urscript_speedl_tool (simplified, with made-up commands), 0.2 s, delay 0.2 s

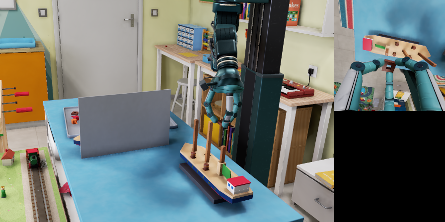R 183 382 1005, -1 100 -1, -9 1 100, 30, tips 0 -22 152, 21 12 152, -21 12 152. Base. Camera 624, 1 34 94, 100 -3 0

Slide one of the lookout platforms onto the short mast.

speedl(in_tool([0.001, 0.000, 0.004, 0.00, 0.00, 0.00]), a=5)
rq_move(228)
set_thumb([0.000, 0.000, 0.000])
set_index([-0.005, 0.000, 0.000])
set_middle([0.000, 0.000, 0.000])
set_base([0.000, 0.000, 0.00])
